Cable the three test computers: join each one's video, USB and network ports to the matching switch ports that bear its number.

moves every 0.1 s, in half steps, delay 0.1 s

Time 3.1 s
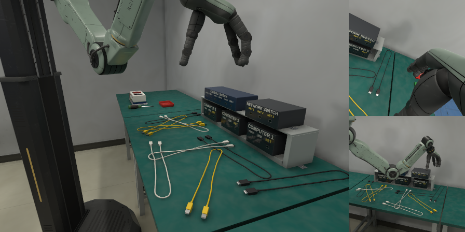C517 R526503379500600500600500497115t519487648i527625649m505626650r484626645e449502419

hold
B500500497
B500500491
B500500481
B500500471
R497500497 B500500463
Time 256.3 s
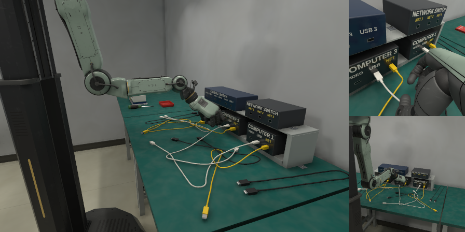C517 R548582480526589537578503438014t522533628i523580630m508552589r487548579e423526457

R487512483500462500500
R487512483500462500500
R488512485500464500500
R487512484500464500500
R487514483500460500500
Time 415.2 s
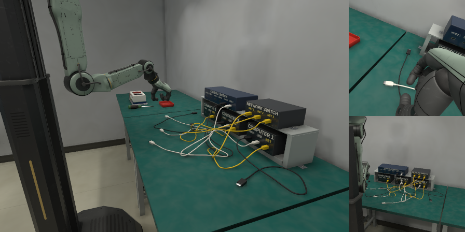C517 R481571552479593529590507542011t522535629i523578631m508552589r487548580e403527461

R544572542503480497500
R538566537503484497500
R528556527503488497500
R521542518503490497500
R514528514503494499500
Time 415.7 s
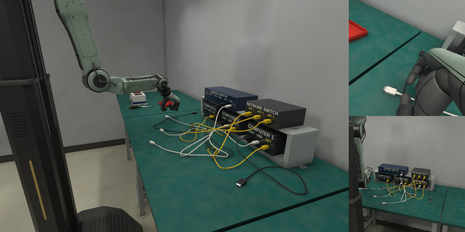C517 R492589562475593528582505558011t522535629i523578631m508552589r487548580e417525472

R506514507
hold
R500500500
hold
R499500502
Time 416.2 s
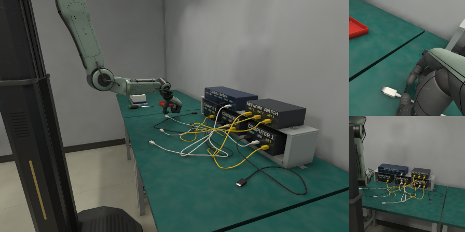C517 R493593564475593528580504560011t522535629i523578631m508552589r487548580e420525474

R495506507
R489512513
R484522522498500499500
R482528525
R485530518
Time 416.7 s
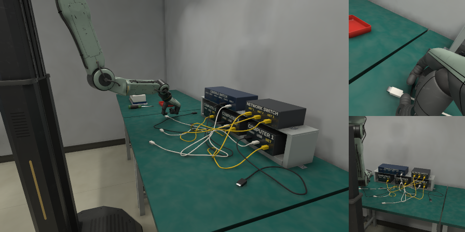C517 R491597568475593528580504560011t522535629i523578631m508552589r487548580e420524475

R492528510
R499522504501502498500
R500516500
R498510499
Ri500501500
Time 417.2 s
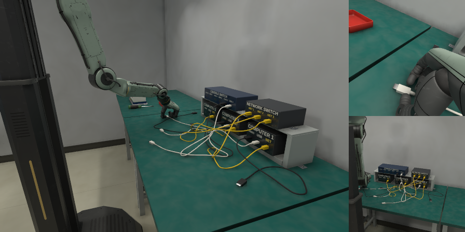C517 R490603570476593528581503559011t522535628i524577630m508552589r487548580e421524477

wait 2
Rt500501501i500499501
Rt500504501i500496501
hold
Ri500496500
Rt499502500i500495500
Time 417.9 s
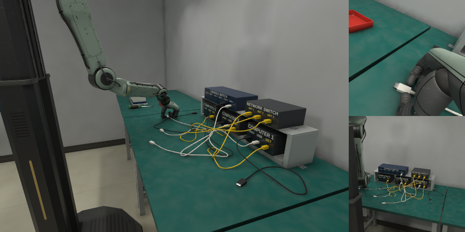C517 R490603570476593528581502559007t523538629i524575630m508552589r487548580e421524477

hold
Rt499499500i500501500
Rt500507496i501493496m500500499r500500499
Rt502517491i504484491m500500496r500500496
R501504498t503523487i505477487
